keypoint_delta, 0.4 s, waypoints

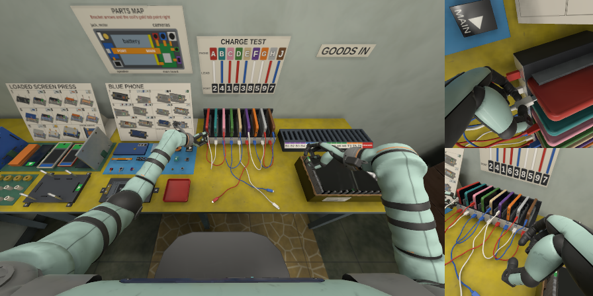R 284 425 281, -57 82 1, 3 0 100, 14, tips 14 21 91, 14 58 92, 5 37 62. L -69 554 514, 82 1 57, 1 -100 1, 3, tips 14 -28 90, 15 -49 91, 6 -38 53. Base. Head 0 49. Camera 1441, 0 79 62, 100 0 0

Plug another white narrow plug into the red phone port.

R500500500500500496500500505t500500500i500500500m500501500 L497497505501510501501501500t505474483i506523480m500500500 B500500500
